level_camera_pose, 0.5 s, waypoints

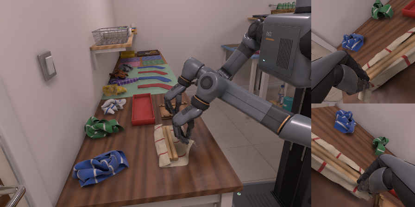R 57 428 841, 8 100 1, -99 8 -7, 0, tips 16 42 125, 24 53 126, 6 52 125, -13 47 121. L 76 427 633, 8 100 0, 99 -8 7, 0, tips 16 -39 124, 24 -52 125, 6 -48 125, -13 -47 121. Base. Camera 1325, -3 41 91, 100 8 0
R514607460508600501401508493000t500500500i500500500m500500500r500500500 L519607408508600500599492507000t500500500i500500500m500500500r500500500 B500500500

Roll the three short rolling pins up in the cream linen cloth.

R524613461502600500400502493000t505530486i498480492m500491495r499500500 L528613409503600500600497507000t504472487i498517492m500509495
